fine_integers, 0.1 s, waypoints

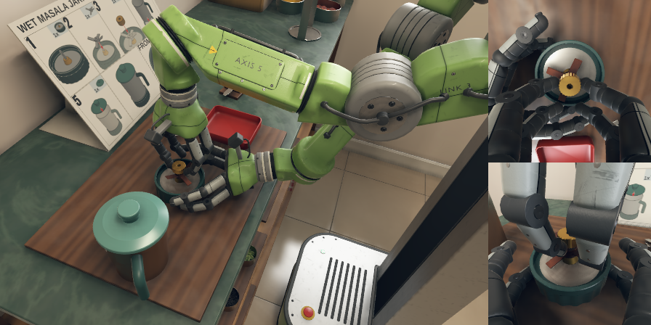R 506 256 41, 90 35 -25, 37 -93 0, 126, tips 19 -73 146, 18 69 147, -18 54 146, -18 -53 146. L 513 242 74, 0 0 -100, 99 -10 0, 23, tips 18 19 146, 18 -20 146, -18 -16 146, -18 15 146. Base. Camera 262 664 568, 20 -67 -71, -93 -35 7
50608,25618,4061,-22811,-4328,-17596,12610,1851,-7331,14649,1842,6889,14700,-1842,5431,14585,-1842,-5310,14601,51266,24152,7418,23319,21024,-6,2332,1821,1940,14645,1842,-1992,14632,-1842,-1590,14596,-1842,1530,14596,0,0,0

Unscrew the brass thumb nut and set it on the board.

50446,25290,3205,-22921,-4380,-17502,12610,1850,-7343,14644,1842,6927,14688,-1842,689,13786,-1842,-773,13852,52274,24345,7328,16971,26422,-18,302,1821,-2260,11945,1842,3408,10432,-1842,3310,10496,-1842,-3370,10496,-37,-29,0
